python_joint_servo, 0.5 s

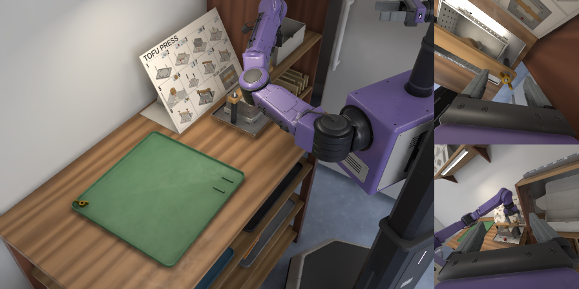R joints 146 112 63 142 115 44 -24, 404 -208 378, 60 80 -7, 78 -60 -18, 94. L joints 85 14 110 62 28 132 45, 606 75 153, 0 0 -100, 74 -67 0, 76. Torso joints 701. Base. Camera -496 880 1055, 63 -34 -70, -47 -88 0
right.servo_j([2.547, 1.952, 1.093, 2.473, 2.003, 0.763, -0.419])
right.gripper.move(0.094)
left.servo_j([1.489, 0.239, 1.925, 1.081, 0.494, 2.303, 0.792])
left.gripper.move(0.076)
torso.move(0.701)
base.move(0.000, 0.000, 0.000)

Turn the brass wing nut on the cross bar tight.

right.servo_j([2.549, 1.950, 1.096, 2.473, 2.004, 0.763, -0.415])
left.servo_j([1.404, 0.259, 2.039, 1.209, 0.312, 2.443, 1.534])
torso.move(0.700)
